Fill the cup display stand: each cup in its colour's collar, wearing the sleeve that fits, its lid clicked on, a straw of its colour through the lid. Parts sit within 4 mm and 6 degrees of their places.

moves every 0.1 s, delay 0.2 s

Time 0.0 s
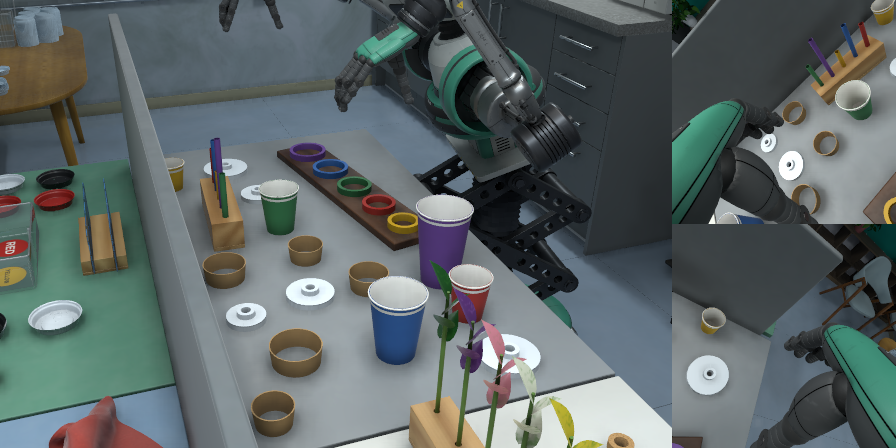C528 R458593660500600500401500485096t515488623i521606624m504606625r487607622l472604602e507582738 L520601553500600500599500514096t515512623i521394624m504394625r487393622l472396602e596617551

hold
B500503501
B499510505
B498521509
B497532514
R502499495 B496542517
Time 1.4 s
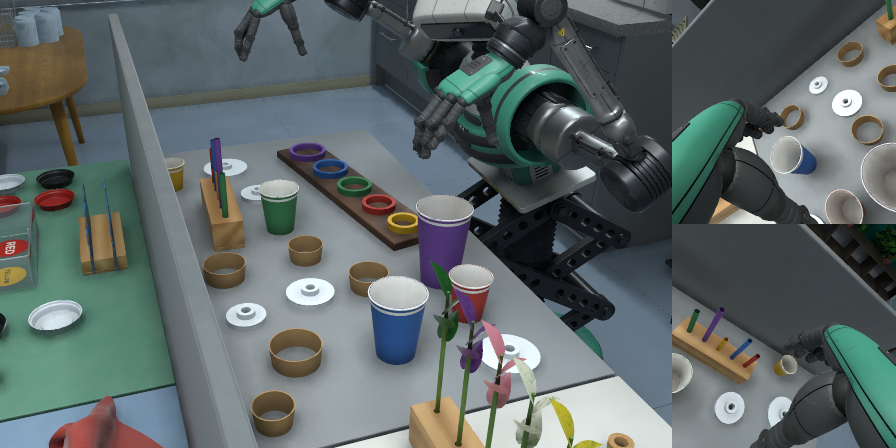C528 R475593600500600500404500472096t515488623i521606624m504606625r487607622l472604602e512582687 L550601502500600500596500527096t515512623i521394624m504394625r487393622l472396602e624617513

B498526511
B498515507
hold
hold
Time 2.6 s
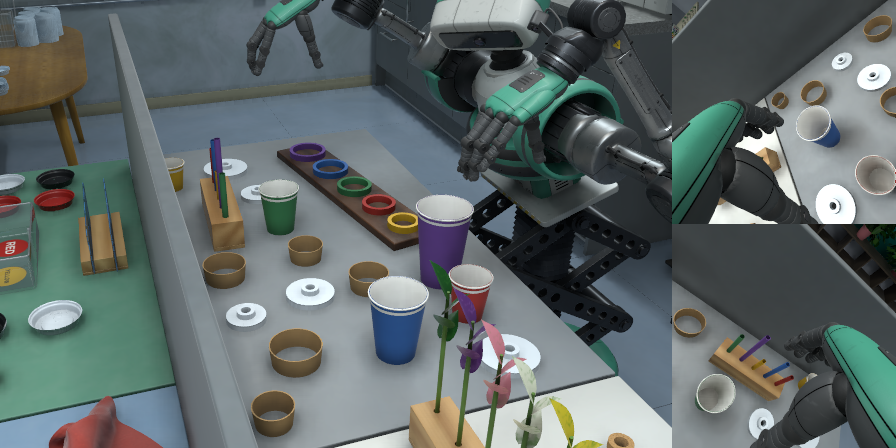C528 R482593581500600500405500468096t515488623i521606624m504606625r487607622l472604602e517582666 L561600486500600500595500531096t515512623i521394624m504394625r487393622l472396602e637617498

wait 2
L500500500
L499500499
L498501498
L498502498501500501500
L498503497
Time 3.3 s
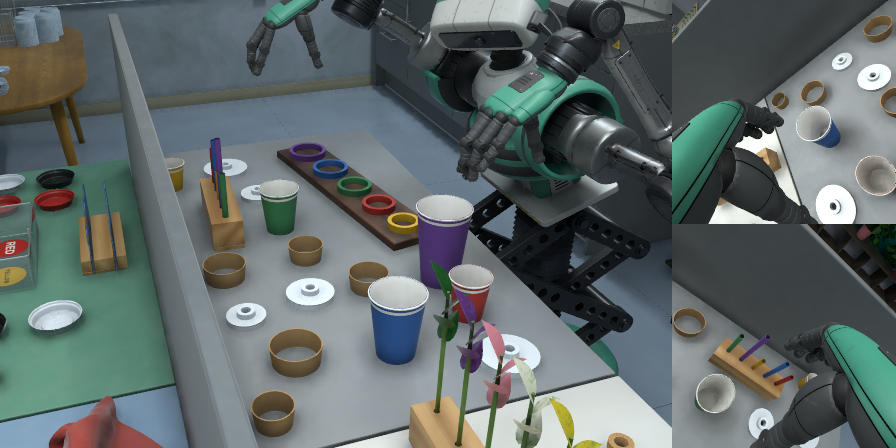C528 R482593582500600500405500468096t515488623i521606624m504606625r487607622l472604602e517582666 L561601486500600500595500531096t515512623i521394624m504394625r487393622l472396602e637617498

L497503496501499501500
L496503496
L495504496501500501500e498502499
L494505495501500501500e498503499
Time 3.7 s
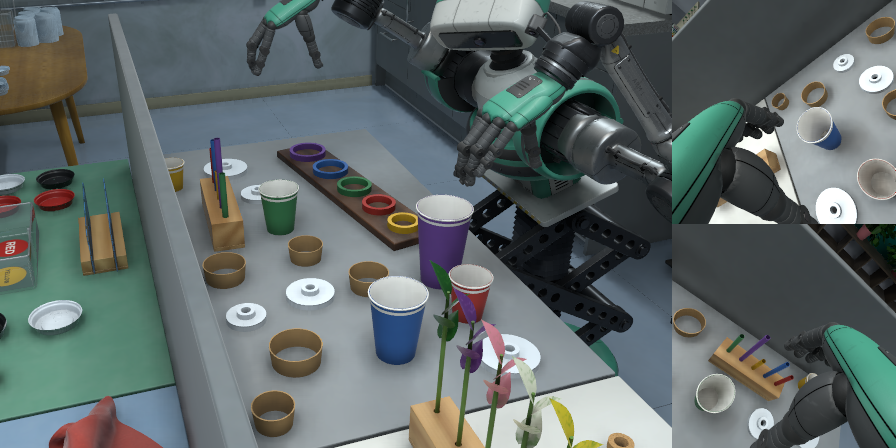C528 R482593581500600500405500468096t515488623i521606624m504606625r487607622l472604602e517582666 L559602485499600502595500532096t515512623i521394624m504394625r487393622l472396602e637618498

L494505494501499501500e498503499
L493505494501499502500e500502499
L493506494e500502499
L492507493502500502500e500502499
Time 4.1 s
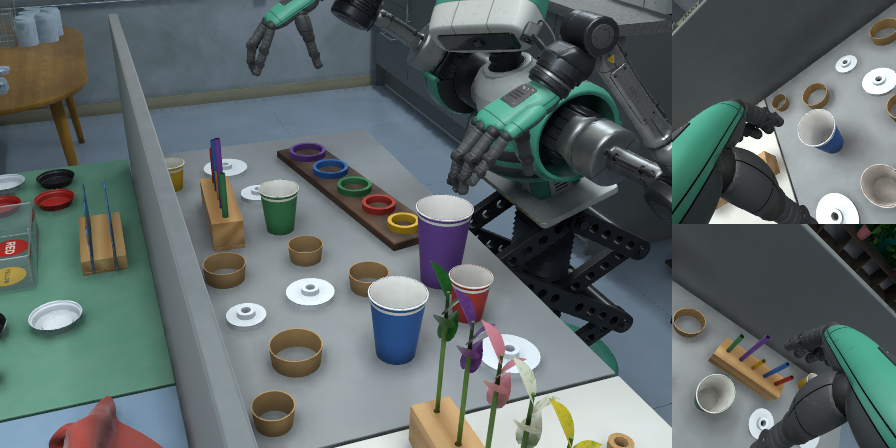C528 R482593581500600500405500468096t515488623i521606624m504606625r487607622l472604602e517583666 L557604483498600503595501532096t515512623i521394624m504394625r487393622l472396602e636619498

L491507493e500502499
L490509493502499502500e500502499
Re499500500 L489509493e494508498
Re499501500 L489509492501500502500e492509497
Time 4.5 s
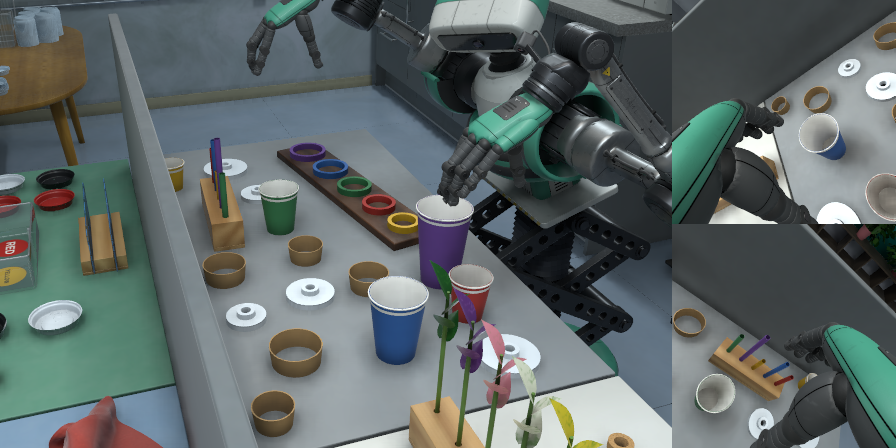C528 R482593581500600500405500468096t515488623i521606624m504606625r487607622l472604602e517583666 L553607480496600505595503532096t515512623i521394624m504394625r487393622l472396602e636619498

Re499500500 L487509492501500502500e492507498
L485511492501500502500e494504499
Re500499500 L485512493501500502500e495505499
L485513494501500502500e495505499
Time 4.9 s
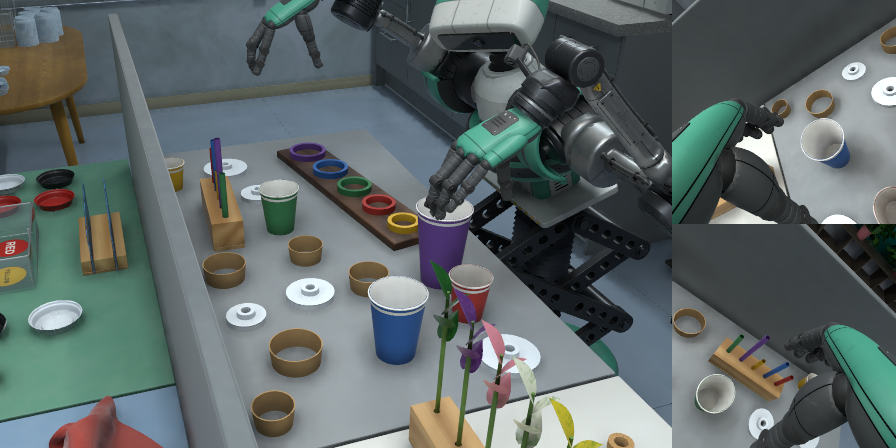C528 R482593581500600500405500468096t515488623i521606624m504606625r487607622l472604602e516583666 L548611477493600507594504533096t515512623i521394624m504394625r487393622l472396602e634622497

Re500499500 L484510494501500502500e494505498
L484512494501500501500e493505499
L483510495500501502500e494503499
L483512496e494505499
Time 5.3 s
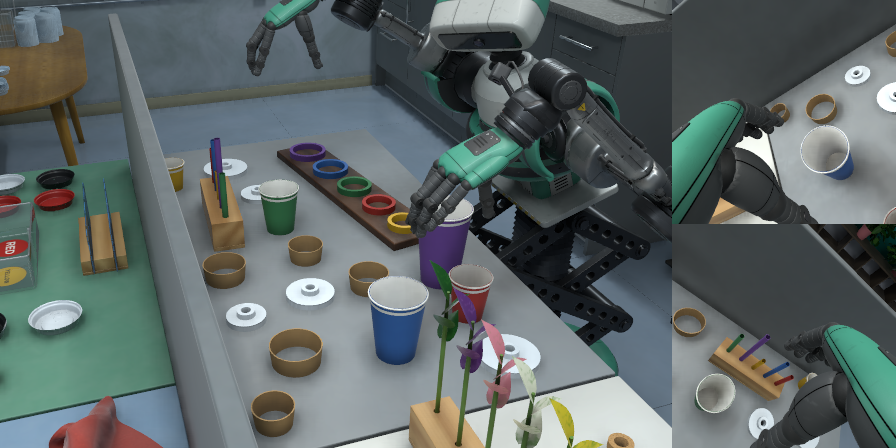C528 R482593581500600500405500468096t515488623i521606624m504606625r487607622l472604602e516583666 L542616474491599509594506533096t515512623i521394624m504394625r487393622l472396602e632623496

L483511496499500501500e491503498
L482511496499500501500e491502498
L482510496499501502500e494502499
L483510496499501502500e491501498
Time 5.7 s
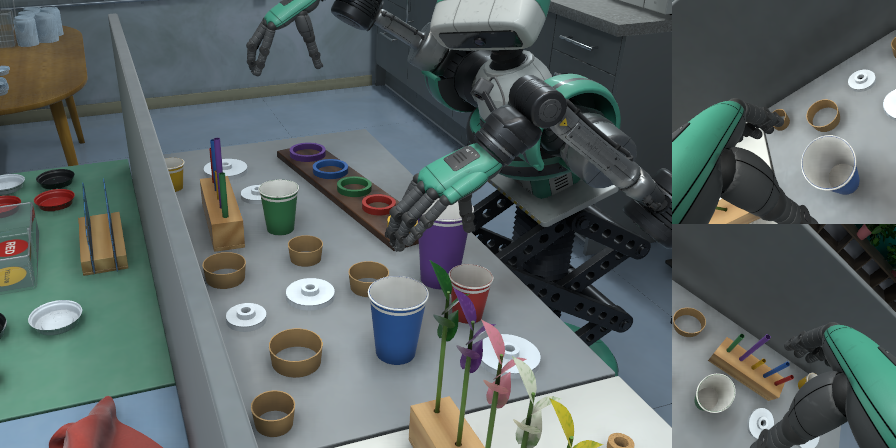C528 R482593581500600500405500468096t515488623i521606624m504606625r487607622l472604602e516583666 L535621472490599508594507533096t515512623i521394624m504394625r487393622l472396602e628624496

L483509496498501501500e493501499
L482509497497501501500e493500499
L483508497e494497499
L485508496497500500500e494497499
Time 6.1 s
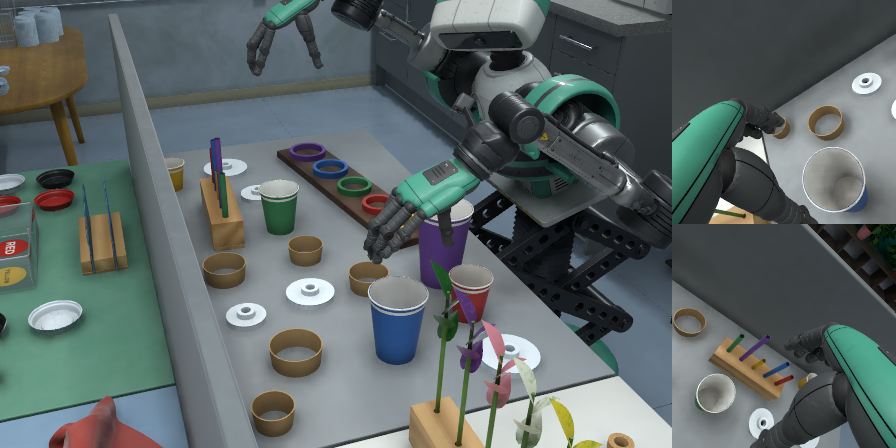C528 R482593581500600500405500468096t515488623i521606624m504606625r487607622l472604602e516583666 L528625470488599506595509531096t515512623i521394624m504394625r487393622l472396602e625624495

L486506495496500500500e494495499
L486506495496500500500e495494499
L487505495497500501500e496494499
L489506495496500501500e496495499
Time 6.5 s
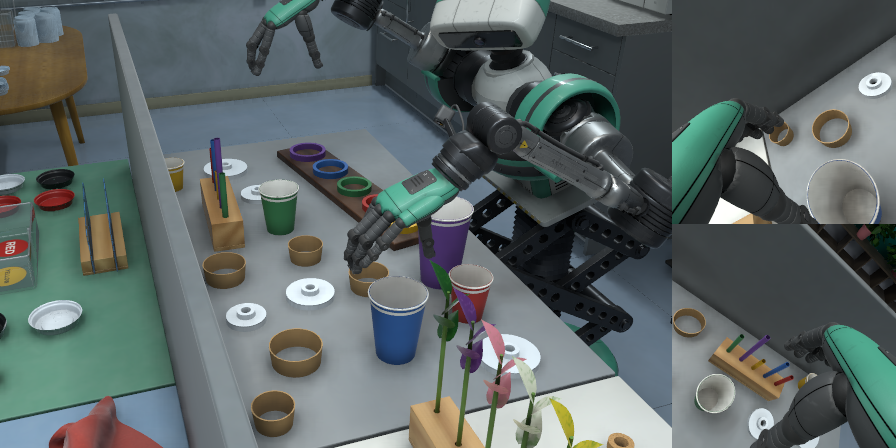C528 R482593581500600500405500468096t515488623i521606624m504606625r487607622l472604602e516583666 L522628468488599502595511530096t515512623i521394624m504394625r487393622l472396602e622623495

L490505494496500500500e497494499
L491504494496500500500e498494500
L493503493495499500500e496494499
L494504493495499500500e498494499
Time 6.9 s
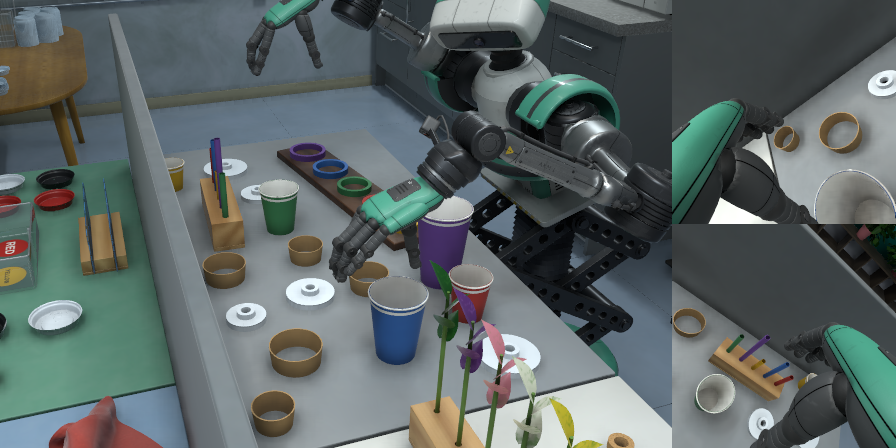C528 R482593581500600500405500468096t515488623i521606624m504606625r487607622l472604602e516583666 L517631466488599497595513530096t515512623i521394624m504394625r487393622l472396602e620621494

L494503492496499500500e498493499
L495502492496499500500e499495500
L497501492496499500500e499495499
L498501492496499500500e500495499
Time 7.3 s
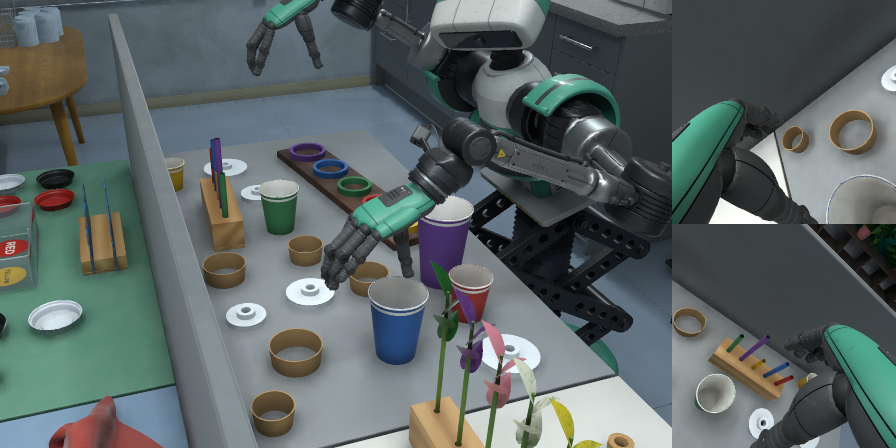C528 R482593581500600500405500468096t515488623i521606624m504606625r487607622l472604602e516583666 L514632462488599491594514530096t515512623i521394624m504394625r487393622l472396602e619618494

L499500491496499500500e500494499
L499501492496500499500e500495499
L500501492496499500500e500496499
L500501493497499500500e501497499
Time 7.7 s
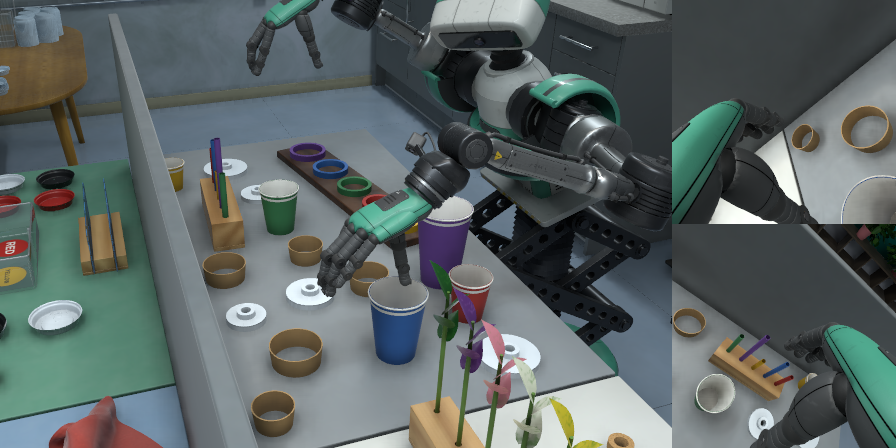C528 R482593581500600500405500468096t515488623i521606624m504606625r487607622l472604602e516583666 L513633458488598485594516530096t515512623i521394624m504394625r487393622l472396602e618616494

L501500493497499500500e501497499
L501499494e500497499
L501500494498499500500e501497499
L501500495498499500500e501497499
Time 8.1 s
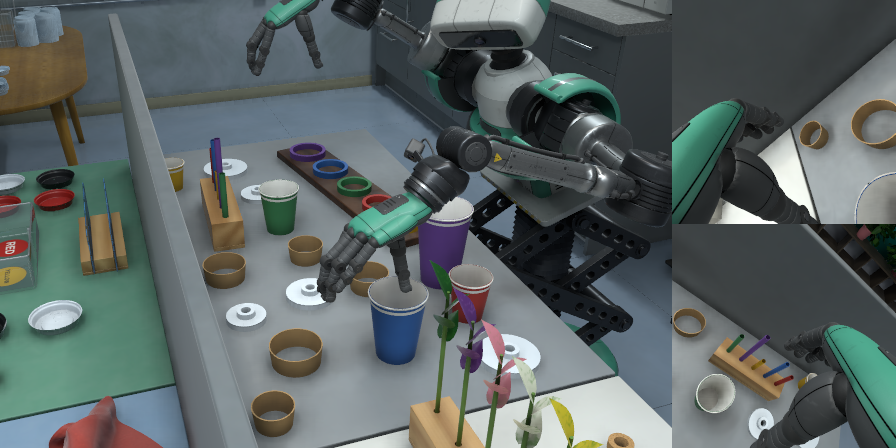C528 R482593581500600500405500468096t515488623i521606624m504606625r487607622l472604602e516582666 L513633455489597481594517530096t515512623i521394624m504394625r487393622l472396602e619615495

L501500496e501498499
Re501500500 L501500498499500500500e500498500
hold
L500499499
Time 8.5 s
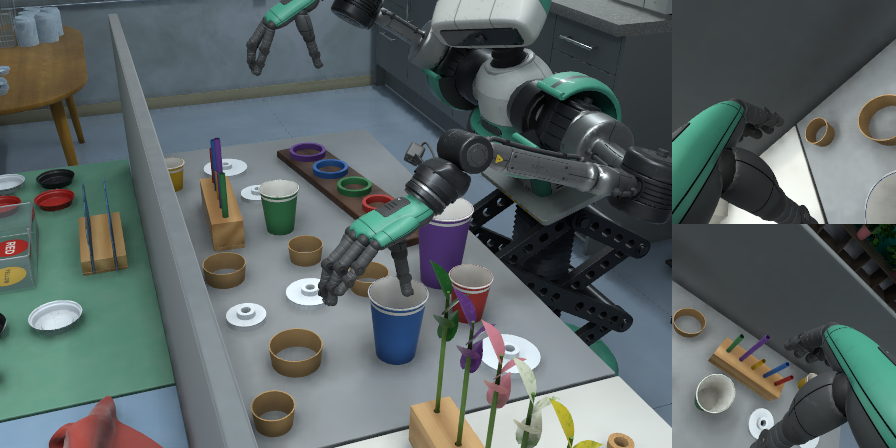C528 R482593582500600500405500468096t515488623i521606624m504606625r487607622l472604602e517582666 L514633453489597479593517531096t515512623i521394624m504394625r487393622l472396602e619613495

hold
L501499500
hold
hold
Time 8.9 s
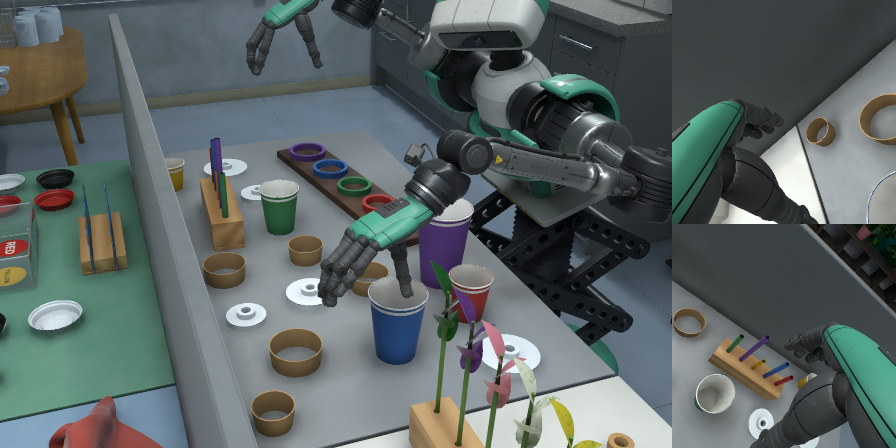C528 R482593581500600500405500468096t515488623i521606624m504606625r487607622l472604602e517582666 L514633453489597478593518531096t515512623i521394624m504394625r487393622l472396602e619613495

Lt500501500i500498500
Lt500507497i500492496m500495498r500498499
Lt498515492i500486492m500487492r500491495l499495497
Lt500520488i500480487m500484489r500488492l499491494
Lt501517487i500481485m500485488r500480486l498484486
